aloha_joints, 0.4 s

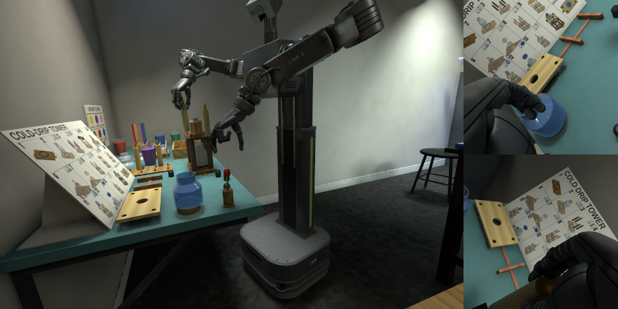R joints 109 29 -110 112 64 -58 74, 514 -19 1033, 0 0 -100, 94 34 0, 17, tips 13 24 104, 20 53 105, 5 54 105, -8 36 47, -18 35 42. L joints 101 71 -126 107 77 -28 13, 503 300 905, 0 0 -100, -87 50 0, 65, tips 13 0 105, 20 -78 105, 5 -78 105, -8 -34 55, -18 -33 50. Torso joints 744. Base. Camera 803 832 1032, -49 -84 -24, -85 52 -7
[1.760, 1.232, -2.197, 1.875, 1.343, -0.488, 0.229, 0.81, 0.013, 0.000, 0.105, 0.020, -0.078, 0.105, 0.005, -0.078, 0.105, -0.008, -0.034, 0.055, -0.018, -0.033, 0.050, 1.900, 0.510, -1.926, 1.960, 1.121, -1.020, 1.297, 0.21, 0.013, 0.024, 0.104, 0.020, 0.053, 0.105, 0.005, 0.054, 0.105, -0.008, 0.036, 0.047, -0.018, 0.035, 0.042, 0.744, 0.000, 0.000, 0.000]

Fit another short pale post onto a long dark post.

[1.760, 1.232, -2.197, 1.875, 1.343, -0.488, 0.228, 0.81, 0.013, 0.000, 0.105, 0.020, -0.078, 0.105, 0.005, -0.078, 0.105, -0.008, -0.034, 0.056, -0.017, -0.033, 0.049, 1.898, 0.505, -1.924, 1.960, 1.122, -1.023, 1.301, 0.03, 0.014, 0.039, 0.100, 0.019, 0.046, 0.103, 0.005, 0.047, 0.102, -0.008, 0.035, 0.048, -0.018, 0.035, 0.042, 0.744, 0.000, 0.000, 0.000]
